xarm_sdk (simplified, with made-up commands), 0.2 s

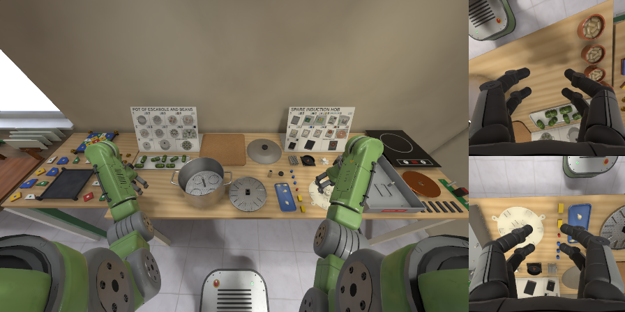R 455 -411 202, 0 0 -100, 0 100 0, 43, tips 18 -30 146, 18 30 146, -18 30 146, -18 -30 146. L 485 472 147, 0 -1 -100, 36 93 -1, 54, tips 18 35 146, 18 -35 146, -18 -35 146, -18 35 146. Base. Head 0 49. Camera 111 0 818, 65 0 -76, 0 -100 0
right.set_servo_cartesian([454.5, -411.3, 201.8, 179.9, 0.1, -180.0])
right.set_gripper_position(291)
right.move_thumb(18.4, -29.7, 146.3)
right.move_index(18.4, 29.5, 146.4)
right.move_middle(-18.4, 29.5, 146.4)
right.move_ring(-18.4, -29.6, 146.4)
left.set_servo_cartesian([485.0, 471.7, 147.0, -179.6, 0.2, 158.7])
left.set_gripper_position(366)
left.move_thumb(18.4, 35.3, 146.3)
left.move_index(18.4, -35.0, 146.3)
left.move_middle(-18.4, -34.9, 146.2)
left.move_ring(-18.4, 34.9, 146.1)
base.move(0.0, 0.0, 0.0)
head.move(0.1, 49.3)

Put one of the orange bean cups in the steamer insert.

right.set_servo_cartesian([454.7, -411.2, 201.8, 180.0, 0.1, -180.0])
right.set_gripper_position(294)
right.move_thumb(18.4, -29.9, 146.3)
right.move_index(18.4, 30.4, 146.2)
right.move_middle(-18.4, 30.4, 146.2)
right.move_ring(-18.4, -29.5, 146.3)
left.set_servo_cartesian([474.2, 521.0, 128.1, -179.6, 0.2, 169.2])
left.set_gripper_position(369)
left.move_thumb(18.4, 35.5, 146.3)
left.move_index(18.4, -35.3, 146.3)
left.move_middle(-18.4, -35.2, 146.2)
left.move_ring(-18.4, 35.1, 146.1)
base.move(-0.2, 0.0, 0.0)
head.move(-0.1, 49.3)
